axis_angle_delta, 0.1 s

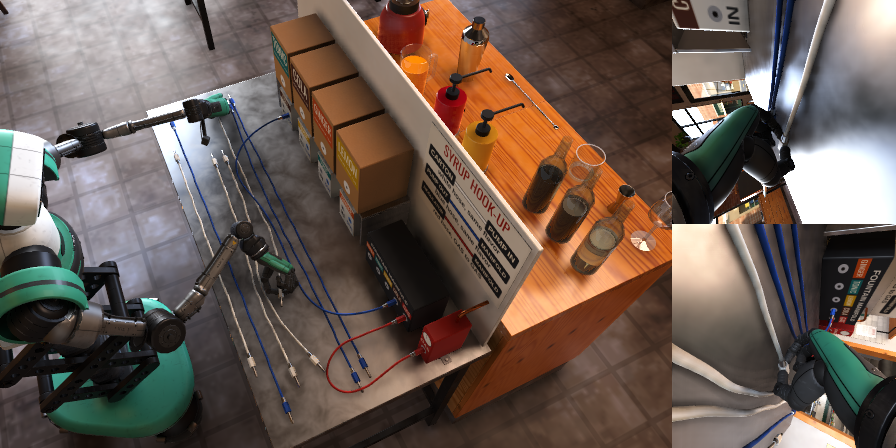R 576 -247 803, -32 -67 -67, 94 -31 -13, 3, tips 18 34 106, 18 61 107, 6 44 70, -10 40 62, -21 40 56. L 632 533 803, -9 73 -68, -99 0 13, 2, tips 18 -35 106, 18 -60 107, 6 -43 71, -9 -40 63, -21 -39 57. Base. Camera 436 -937 2192, 23 51 -83, 91 -42 0

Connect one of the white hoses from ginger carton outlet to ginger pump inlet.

right position: -0.1 0.2 -0.8; rotation: 0.05 0.98 0.21 1.0; gripper: 0.0; thumb: 0.3 2.1 -1.3; index: 0.5 -2.1 -1.3; middle: 0.0 0.0 -0.3; ring: 0.0 0.0 -0.3; little: 0.0 0.0 -0.2
left position: -0.2 0.1 -0.9; rotation: 0.02 1.00 0.03 1.1; gripper: 0.0; thumb: 0.2 -2.1 -1.3; index: 0.4 1.9 -1.1; middle: 0.0 0.0 -0.4; ring: 0.0 0.0 -0.2; little: 0.0 0.0 -0.3
base: 0.0 0.0 0.0
